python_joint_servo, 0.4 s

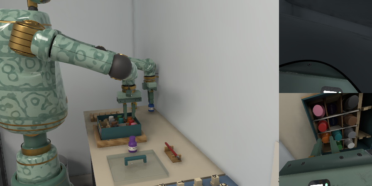R joints 76 10 -97 84 -135 93 -41, 434 -2 885, 0 0 -100, -100 -1 0, 27. L joints 71 16 -70 30 93 -89 39, 624 266 872, 4 0 -100, 1 -100 0, 22. Torso joints 388. Base. Camera 181 -1192 1299, 24 94 -24, 97 -25 -2
right.servo_j([1.325, 0.180, -1.701, 1.470, -2.362, 1.621, -0.724])
right.gripper.move(0.027)
left.servo_j([1.247, 0.279, -1.225, 0.527, 1.624, -1.548, 0.689])
left.gripper.move(0.022)
torso.move(0.388)
base.move(0.000, 0.000, 0.000)

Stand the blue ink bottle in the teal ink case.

right.servo_j([1.447, 0.372, -1.677, 1.718, -2.308, 1.704, -0.731])
left.servo_j([1.308, 0.437, -1.247, 0.949, 1.756, -1.791, 1.037])
left.gripper.move(0.019)
